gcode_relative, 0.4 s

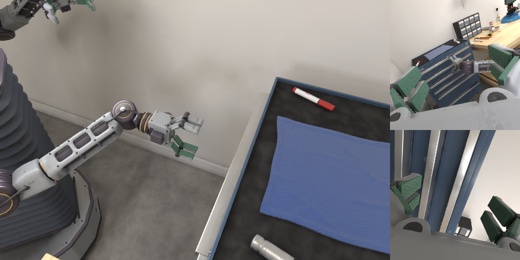R 702 -399 65, 74 -67 -11, 8 -7 99, 112. L 467 56 297, 28 -96 -8, -96 -28 -6, 112. Camera 483 -885 684, 27 63 -73, 93 -38 2

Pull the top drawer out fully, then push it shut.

T1 G91 G1 X-10.5 Y10.9 Z0.2
T2 G91 G1 X0.2 Y0.3 Z-0.1
